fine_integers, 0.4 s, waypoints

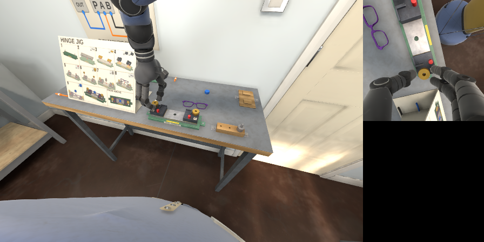R 476 299 85, 1 0 -100, -97 23 -1, 32, tips 0 -28 177, 15 27 178, -15 27 178. Base. Camera 127 29 426, 61 25 -75, 38 -93 0
47609,29863,8476,-19517,24578,-84,3228,0,-2787,17656,1517,2673,17768,-1517,2708,17792,0,0,0

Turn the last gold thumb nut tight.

47632,30015,8475,-27785,14752,-53,3214,0,-2846,17650,1517,2733,17824,-1517,2689,17784,1,-1,-3
